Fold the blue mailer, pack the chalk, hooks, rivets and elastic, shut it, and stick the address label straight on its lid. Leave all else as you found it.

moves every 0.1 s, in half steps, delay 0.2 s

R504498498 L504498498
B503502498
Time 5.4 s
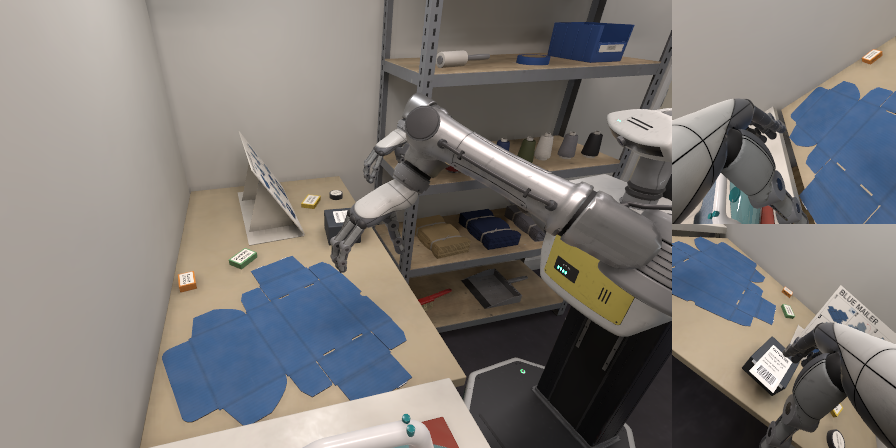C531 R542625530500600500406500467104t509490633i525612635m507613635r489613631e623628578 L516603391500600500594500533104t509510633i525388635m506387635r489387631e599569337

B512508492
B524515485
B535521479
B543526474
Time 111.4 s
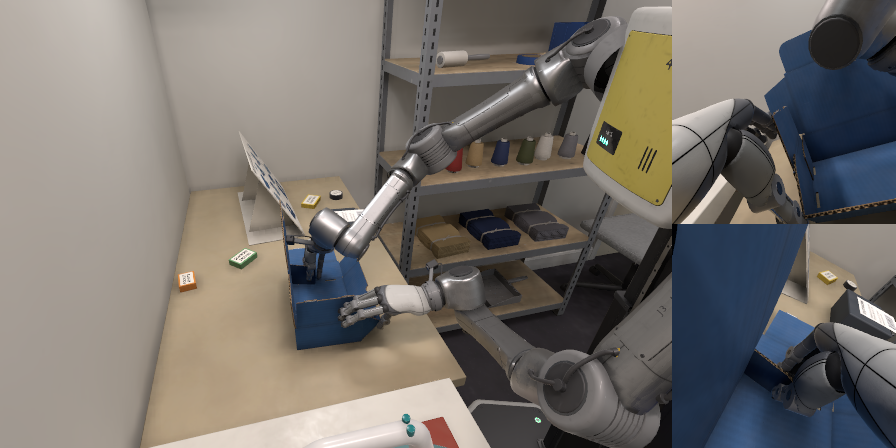C531 R481669456485598488490510599000t517543633i526557634m509556635r489547628e562584479 L515655401435575508573560534104t509511633i524394636m507387635r488386631e584613323

L519504520497484503500t502489501i501505499m500509500r500509500
L509500516497486503500t502489500i501504498m500510500r500510500
L494496507498492501500t501493500i501506499m500510500r500510500
L487496501t499505500i501508500m500510500
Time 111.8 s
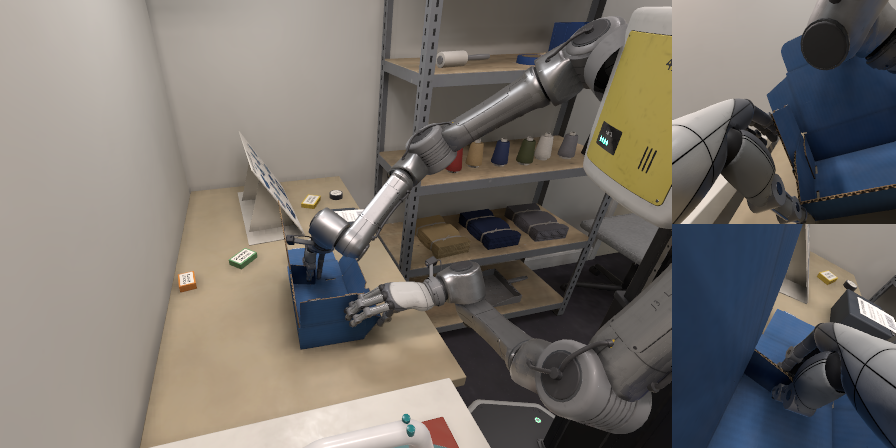C531 R481669456485598488490510599000t517543633i526557634m509556635r489547628e562584479 L518656404433574501569561539088t510501634i524399636m507395635r488395631e587615329

L485496500i501504500m500505500r500506500
Ri494478489 L485496500t500501500i500499500m500499500r500504500
L485494500t501490501i500499500m500499500r500504500
L485494500t501485501i500502500m500501500
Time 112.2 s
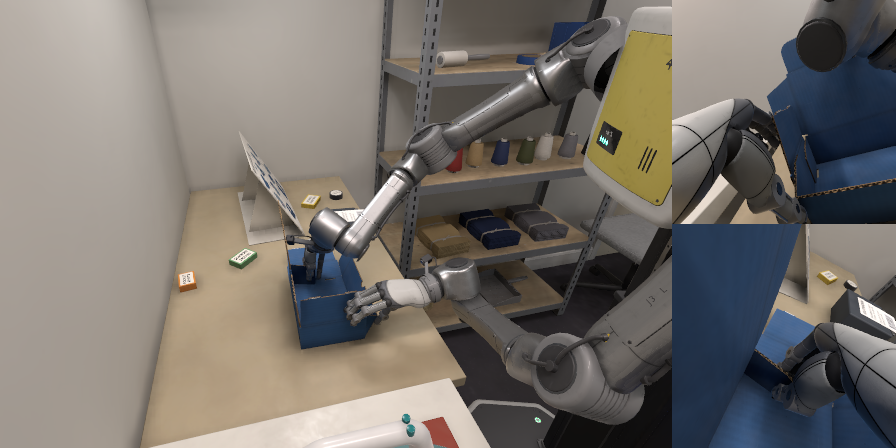C531 R481669456485598488490510599000t517543633i526557634m509556635r489547628e562584479 L515655404433574499568561541083t510505634i524406636m507405635r488405631e587615332

L487494499501500502500t501484501i501505500m500503500
L487496499501498502500t500493500i501502500m500501500
L485496500t500495500i501503500m500502500r500502500
L487496501498496501500t500496500i501503500m500502500r500503500
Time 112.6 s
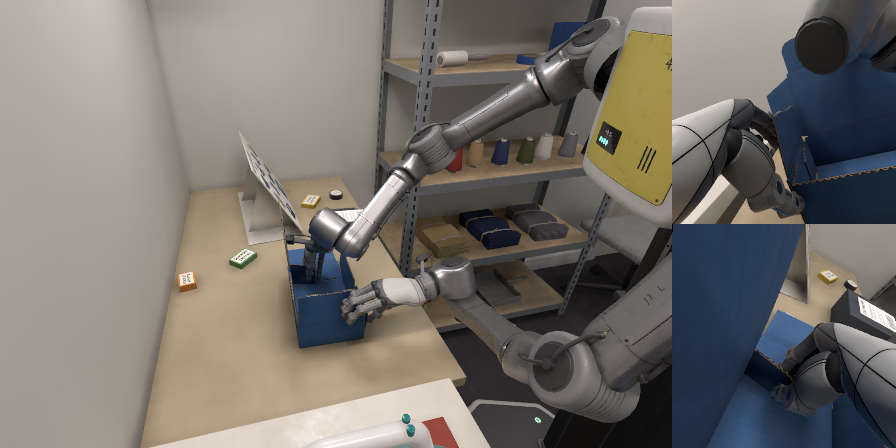C531 R481669456485598488490511599000t517543633i526557635m509556635r489547628e562584479 L513654404433574499567562541072t511495635i524406636m507405635r489408631e585614332

L492496501497500503500t500495500i501503500m500503500r500503500
Rt509537480i495477488 L493498505494514502500t500494500i501503500m500503500r500503500
L492500506492526497500t500494500e471486462
L492500506493532494500t500494500i501504500m500503500r500503500
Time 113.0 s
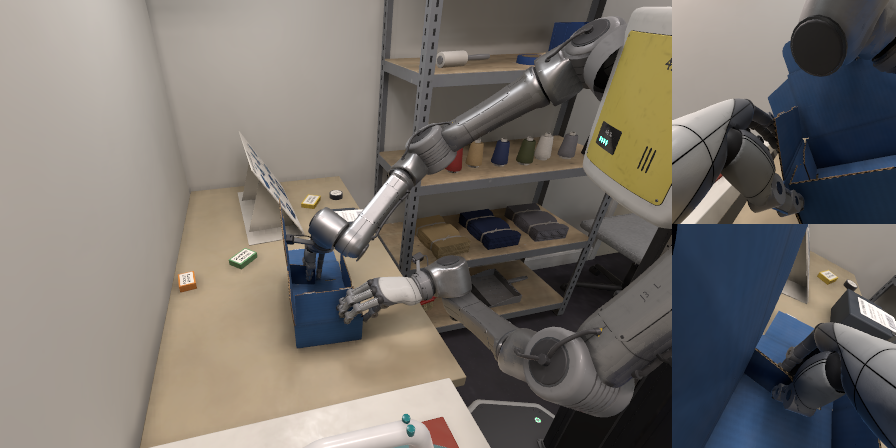C531 R481669456485598488490511599000t517544633i526557635m509556635r489547628e562584479 L511653404432573497566563541068t512492634i524409635m507408635r489411631e584614334

L492500506494532490500t500494500r500503500
L490500508495532487500i501504500m500503500r500503500
L491502510495532483500r500503500
Rt509536480i497477488 L491502510496530480500t500498500i501501500
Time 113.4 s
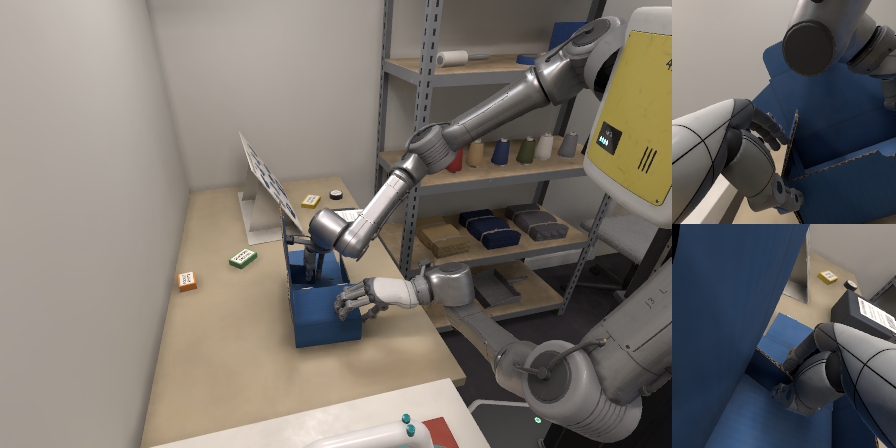C531 R481669456485598488490510599000t518544633i524558635m509556635r489547628e562584479 L509653405436577508576561521062t512489634i524412635m507412636r489415631e579611325

L490502508495528478500i501501500e463470461
L490504508495528478500
L490506508493526477500t500499499
L493506509489524474500
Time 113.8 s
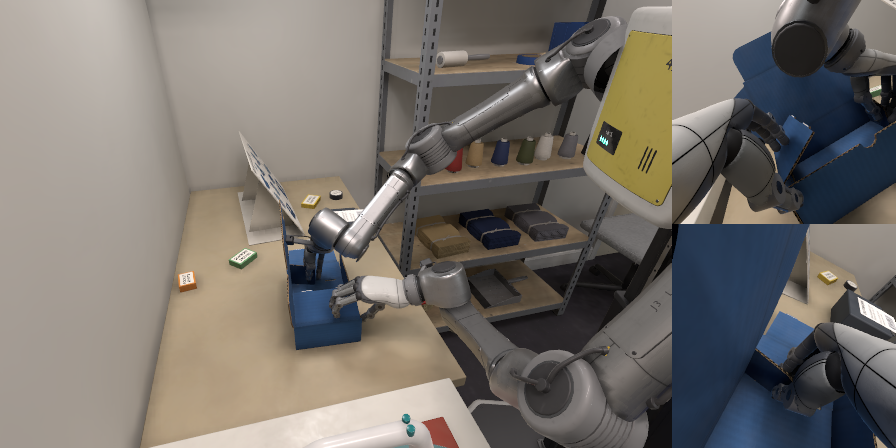C531 R481669456485598488490510599000t517544633i523557635m509556635r489547628e562584479 L508654408451585517587550502060t512489634i524412635m507413636r489417631e573606316

L491506510489520472500i501501500
L490508508488514470500t500499500
L493510505489508472500e461472510
Rt509536480m496487493 L497508503492504481500
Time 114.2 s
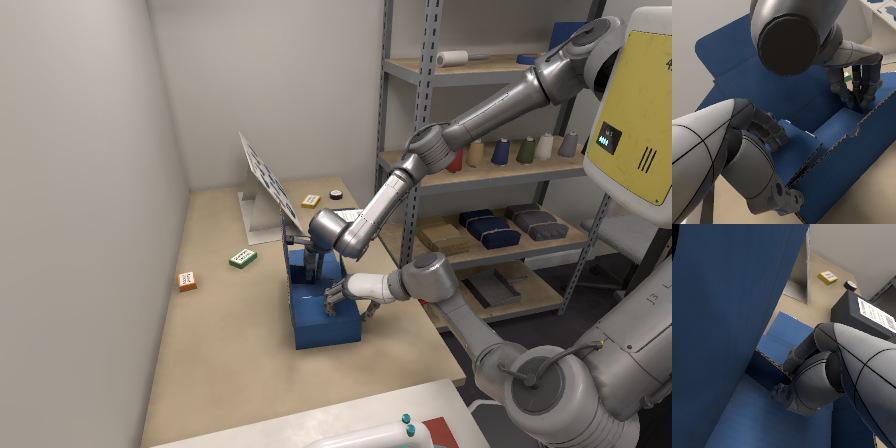C531 R481669456485598488490510599000t518544633i523557635m509556635r489547628e562584479 L507656409470594516593532485061t512490634i525413635m506414635r489417631e566600313

Rt509536480 Lr500501501
Rt509536480m499486493
hold
Rt509536480m504486492r500501501
